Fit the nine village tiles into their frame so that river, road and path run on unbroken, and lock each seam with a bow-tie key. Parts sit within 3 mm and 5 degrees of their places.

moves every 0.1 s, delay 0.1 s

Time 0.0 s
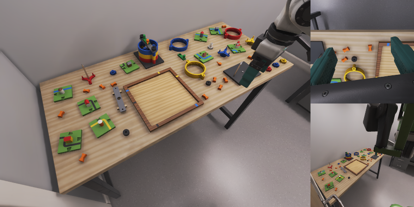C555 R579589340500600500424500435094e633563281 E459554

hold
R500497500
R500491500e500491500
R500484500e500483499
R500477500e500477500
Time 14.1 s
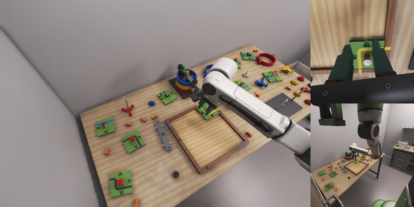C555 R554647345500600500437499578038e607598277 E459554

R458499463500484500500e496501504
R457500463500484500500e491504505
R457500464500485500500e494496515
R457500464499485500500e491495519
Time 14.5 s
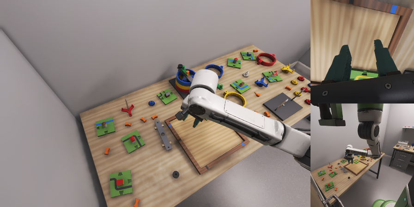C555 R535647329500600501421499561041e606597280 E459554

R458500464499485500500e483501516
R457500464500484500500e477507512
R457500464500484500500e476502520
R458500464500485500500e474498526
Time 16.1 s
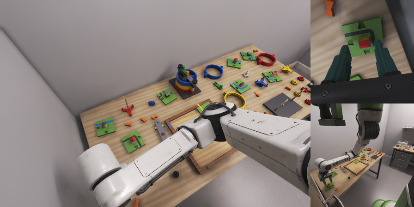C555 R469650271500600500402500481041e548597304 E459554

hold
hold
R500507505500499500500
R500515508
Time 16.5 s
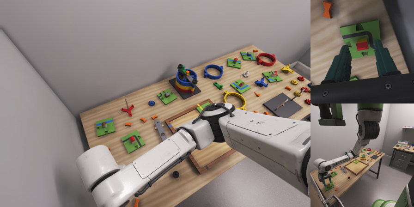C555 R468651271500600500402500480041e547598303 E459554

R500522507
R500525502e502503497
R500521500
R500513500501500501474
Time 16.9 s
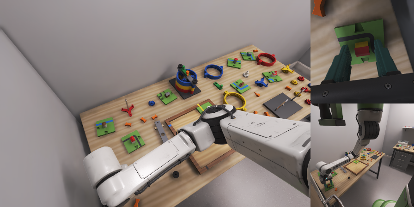C555 R468660273500600500402500480041e548599303 E459554

hold
R500501500500500500500
hold
hold
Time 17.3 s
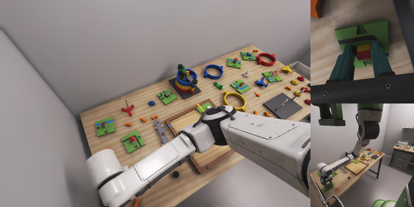C555 R468662273500600500402500480026e548599302 E459554

hold
R500499500
R500492500500500500492
R500481500
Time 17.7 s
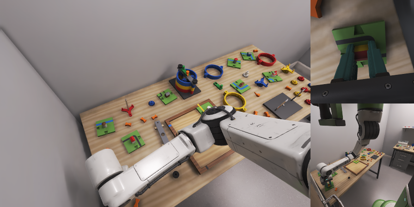C555 R468662273500600500402500480022e548599302 E459554

R503471501e501493508
R507466504500499500500e504490511
R518469511500497500500e516488514
R530477518500496500500e530487515
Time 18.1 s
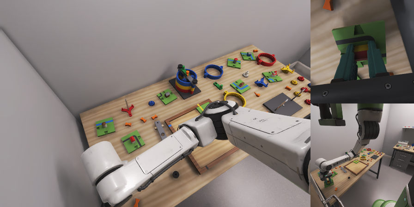C555 R470650275499600500402500478022e549597305 E459554

R541486525500495500500e544485514
R547493528500495499500e552481512
R549497529500495499500e555479509
R550499529500494499500e558488495
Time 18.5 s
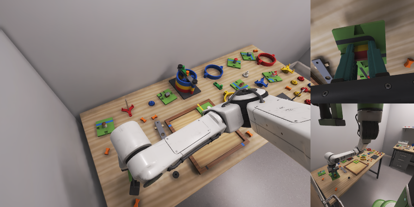C555 R488645286499600501404500471022e567590311 E459554

R550500530500494499500e560499479
R549500530500494500500e557502470
R549500529500494500500e553501468
R549500529500494499500e547500466
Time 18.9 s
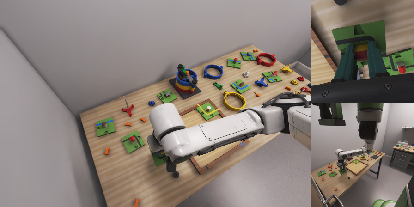C555 R509645299499600500407499463022e593587304 E459554

R549500530500494499500e541500463
R549502530500494500500e535501462
R545507527500495500500e529498468
R539511523501496499500e519501472
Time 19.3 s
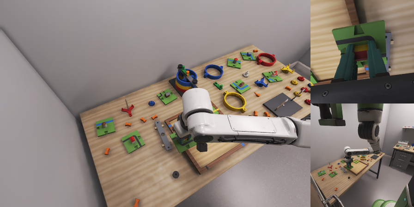C555 R531645312499600500411499455022e611587288 E459554

R526514515501497499500e510503480
R512515507500498500500e504503490
R504509503
hold
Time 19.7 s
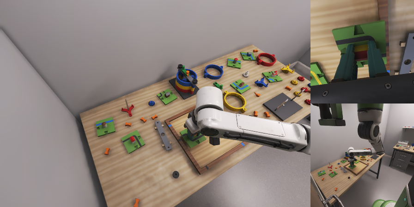C555 R540651317500600500413500451022e617588279 E459554

hold
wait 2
R500508500
R499515500500499500500
R499516500
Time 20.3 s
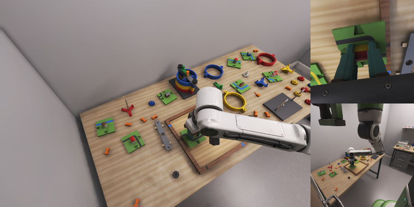C555 R540653317500600500413500451022e617588279 E459554

R499513500
R500511500
R500508500
R500505500
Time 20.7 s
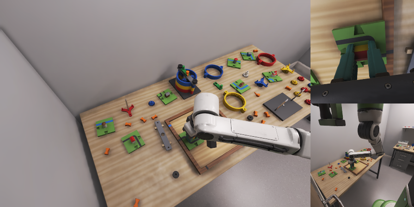C555 R540659317500600500413500450022e615590278 E459554

hold
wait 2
R500500499500500500514
hold
hold
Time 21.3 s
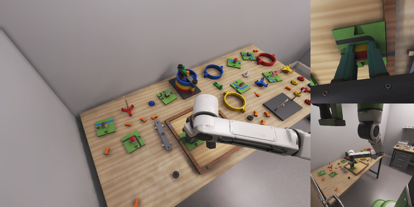C555 R540660317500600500413500451022e615590278 E459554

R500499500
hold
hold
R500495500
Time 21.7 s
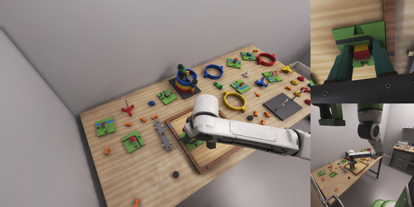C555 R540660317500600500413500451036e615590278 E459554

R500486500
R498478501500499500506e503493507
R495473504500496500500e501490513
R486475508501490500500
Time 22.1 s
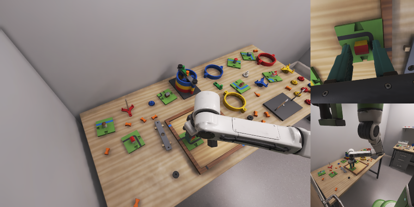C555 R539655318500600500413500450036e616589279 E459554

R475483513501482501500e482502522
R466491516501475501500e475507524
R462496516502472501500
R460499513502471502500
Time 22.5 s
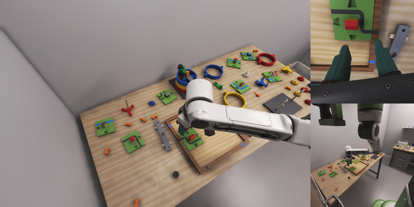C555 R530647323499600501428500430042e610589288 E459554

R459500510502470502500e472499527
R459500506501470502500e469504520
R458500501501470503500e470500521
R459499498501470503500e472495522
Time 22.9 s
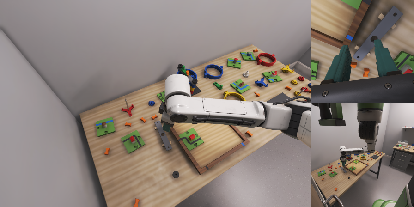C555 R512647327495600502466500406042e597588300 E459554

R459499495501470503500e469503514
R460500490500470502500e468504511
R460500486500470502500
R462500485500472503500
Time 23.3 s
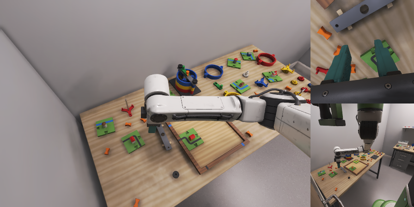C555 R494647325492600499511500401042e583588308 E459554

R465502483499474503500e471503507
R473505485499479502500e475510498
R482509489500487501500
R491508494500494501500
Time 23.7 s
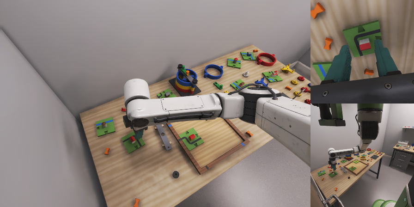C555 R479648318490599494548500412042e571589311 E459554

R497504497
R500501500500499500500
hold
hold
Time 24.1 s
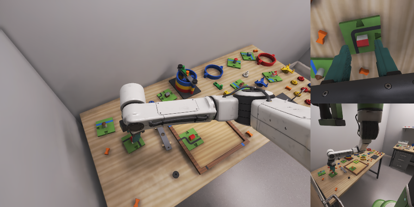C555 R477650316489599494553500415042e568589311 E459554

R498506498
R495514496
R496522496
R499525498
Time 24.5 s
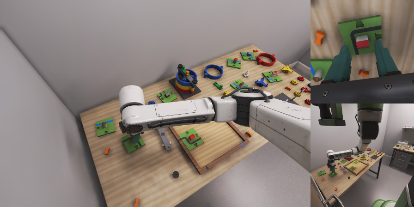C555 R476653315490599494553500415042e567590310 E459554

R500519500
R500511500501500500474
R500505500
hold
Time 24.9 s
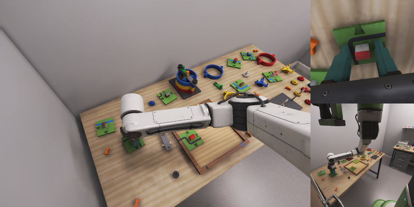C555 R476662315490599494553500415042e566593308 E459554

R500500500
hold
hold
R500499500
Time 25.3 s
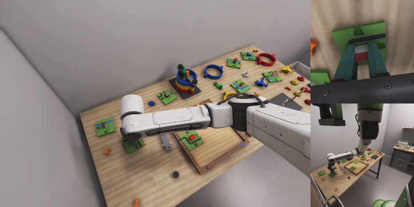C555 R476662315490599494553501415022e566593308 E459554

R500491500500500500493
R501480500
R504471499
R508466498
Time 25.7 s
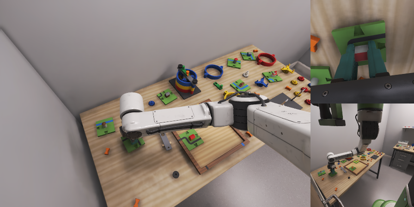C555 R476658315490599494553501415022e567592309 E459554

R521469496499499500500
R536477492499497500500
R547486490500493500500
R553494488500489500500e549501479
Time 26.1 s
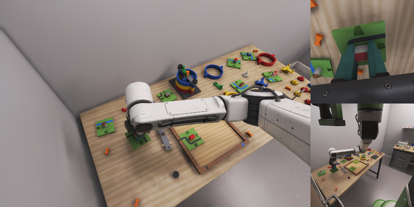C555 R485645313489599494554501416022e576588310 E459554

R554498488499484499500e548501475
R552500488500480499500e544500473
R550501489500476499500e540498472
R546501490500473500500e537496474
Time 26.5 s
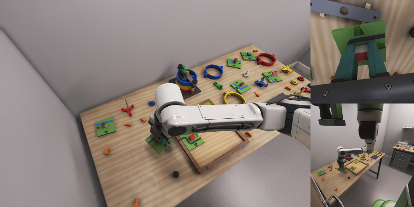C555 R507644308491599492572501430022e597588300 E459554

R543500491500471500500e532496474
R541500491500469499500e528498473
R539500491500468499500e524495475
R537501492499466499500e522496475
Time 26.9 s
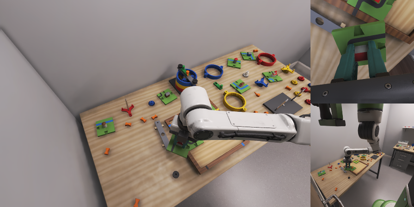C555 R526644304495599490594501466022e612587288 E459554

R535503493500465499500e520494478
R533505493500465500500e518495478
R530508494500467500500e514500474
R525510495500471500500e509505473
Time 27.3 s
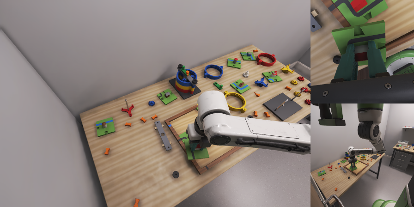C555 R542645301502599489599500517022e621584278 E459554

R517512497500479499500e505503483
R510513498500488499500
R504508499500494500500
hold
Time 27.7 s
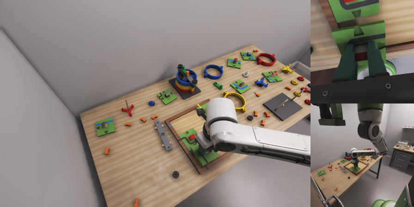C555 R550651300506599490588500547022e624585271 E459554

hold
R500500500
hold
R500504500
R499511501
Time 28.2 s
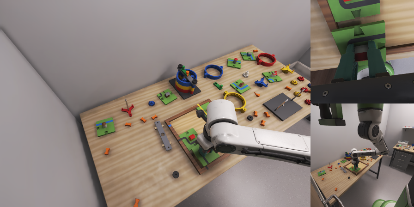C555 R550651300506599490587500549022e624585271 E459554

R499515501
R499515500e495510493
R500512499e494512489
R500509500e494511489
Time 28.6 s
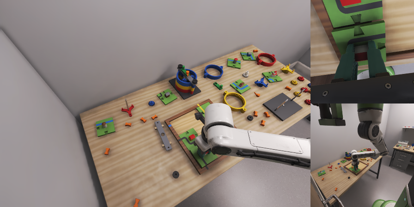C555 R550657300506599490587500549022e623587269 E459554

R500507500e496508492
hold
hold
hold
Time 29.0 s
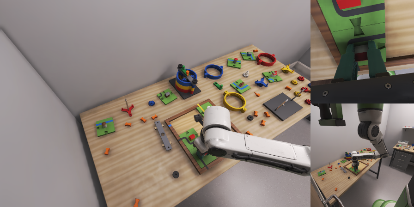C555 R550660300506599490587500549022e621590266 E459554

hold
R500500499500500500514
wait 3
R500499500
hold
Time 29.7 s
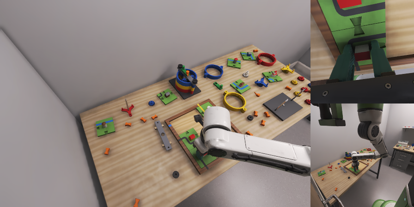C555 R550660300506599490587500549036e621590266 E459554

R500498500
R500491500
R500481501
R496474503500501500503
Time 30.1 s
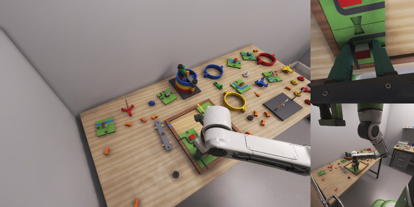C555 R550658300506599490587500549036e621590266 E459554

R490473507
R478480516501501501500
R466489524502502501500
R456496528502502501500e465511539
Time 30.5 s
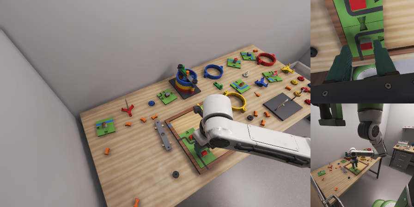C555 R545648303505599490588500548039e618591271 E459554

R451499530503502501500e462506544
R449500529503503501500e462498548
R447500528503503502500e459496544
R446499526503503502500
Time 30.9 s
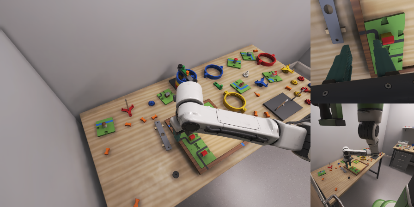C555 R524647316504600493590500544039e602594289 E459554

R445499524503503502500
R444500522503503502500
R444500520503503502500
R443500517504503501500
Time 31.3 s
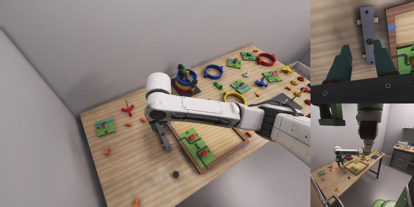C555 R501647326501600497591500540039e581594303 E459554

R442500516504503501500
R442500514504502502500
R442499512504502502500
R441499509503503502500e445491505
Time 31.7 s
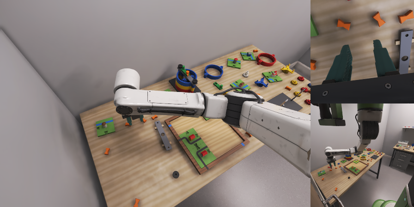C555 R476647332500600501593499537039e559591311 E459554

R441499508503503502500e444492500
R444501505503502502500e447489498
R450503503504502501500
R465506502503502501500
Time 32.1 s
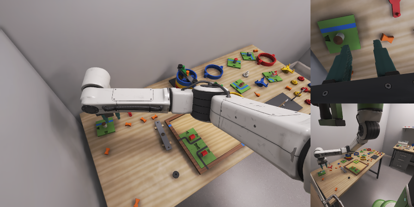C555 R451647335499600504594500533039e535586312 E459554

R480509502
R492506503
R497502501501500501500
hold
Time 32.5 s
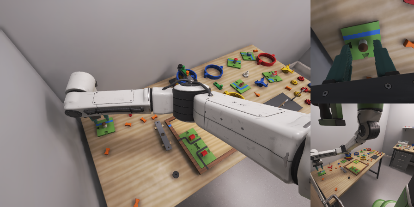C555 R440650335498600506595500532039e524583311 E459554

hold
R503506496500499500500
R504513492
R503521494500499500500
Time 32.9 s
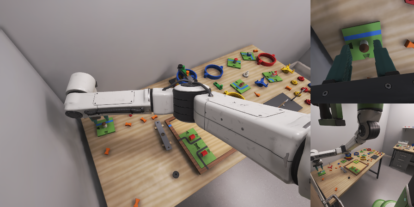C555 R440651335498600507595500532039e525583310 E459554

R501525499
R500521500
R500513499
R500505500
